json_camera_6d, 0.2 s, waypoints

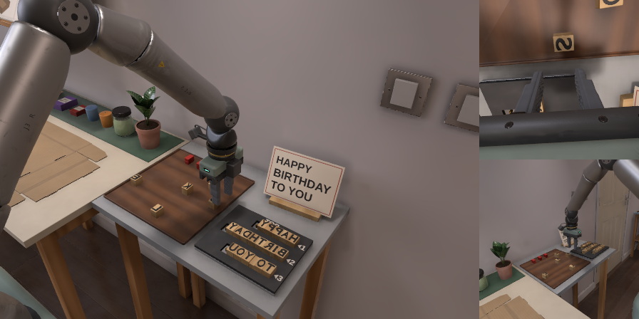R -43 87 912, -2 83 55, 58 -44 68, 38. Base. Camera 645, 2 -83 -56
{"arm": {"position": [-0.043, 0.087, 0.912], "rotation": [-0.815, -0.332, 0.475, 0.580, -0.443, 0.684], "gripper": 0.038}, "base": [0.000, 0.000, 0.000]}

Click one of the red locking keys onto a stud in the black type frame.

{"arm": {"position": [-0.053, 0.061, 0.951], "rotation": [-0.815, -0.333, 0.474, 0.579, -0.446, 0.682], "gripper": 0.038}, "base": [0.000, 0.000, 0.000]}
